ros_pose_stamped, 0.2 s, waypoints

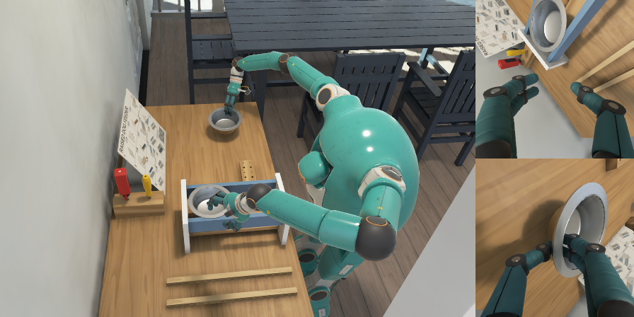R 365 -638 85, 24 49 -84, 36 76 54, 0, tips 0 -4 143, 12 9 146, -12 10 146. L 488 178 312, 39 -44 -80, -50 63 -59, 50, tips 0 34 145, 12 -33 146, -12 -33 146. Base. Camera 566 958 1283, -11 -72 -68, -99 12 4
right_pose: {position: {x: 0.3653, y: -0.6384, z: 0.0852}, orientation: {x: 0.213, y: 0.935, z: 0.276, w: 0.063}}
right_gripper: {position: 0.0000}
right_thumb: {thumb_x: 0.0000, thumb_y: -0.0036, thumb_z: 0.1427}
right_index: {index_x: 0.0115, index_y: 0.0090, index_z: 0.1463}
right_middle: {middle_x: -0.0115, middle_y: 0.0102, middle_z: 0.1456}
left_pose: {position: {x: 0.4878, y: 0.1776, z: 0.3120}, orientation: {x: -0.316, y: 0.896, z: -0.289, w: 0.118}}
left_gripper: {position: 0.0497}
left_thumb: {thumb_x: 0.0000, thumb_y: 0.0338, thumb_z: 0.1452}
left_index: {index_x: 0.0115, index_y: -0.0330, index_z: 0.1464}
left_middle: {middle_x: -0.0115, middle_y: -0.0330, middle_z: 0.1463}
base: {forward: 0.0000, left: 0.0000, turn_left: 0.000}

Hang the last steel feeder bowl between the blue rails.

right_pose: {position: {x: 0.3732, y: -0.5981, z: 0.1162}, orientation: {x: 0.158, y: 0.945, z: 0.283, w: 0.039}}
right_thumb: {thumb_x: 0.0000, thumb_y: 0.0262, thumb_z: 0.1208}
right_index: {index_x: 0.0115, index_y: -0.0192, index_z: 0.1296}
right_middle: {middle_x: -0.0115, middle_y: -0.0167, middle_z: 0.1306}
left_pose: {position: {x: 0.4879, y: 0.1777, z: 0.3116}, orientation: {x: -0.320, y: 0.895, z: -0.288, w: 0.120}}
left_gripper: {position: 0.0500}
left_thumb: {thumb_x: 0.0000, thumb_y: 0.0337, thumb_z: 0.1452}
left_index: {index_x: 0.0115, index_y: -0.0332, index_z: 0.1465}
left_middle: {middle_x: -0.0115, middle_y: -0.0334, middle_z: 0.1464}
base: {forward: 0.0010, left: 0.0000, turn_left: 0.000}
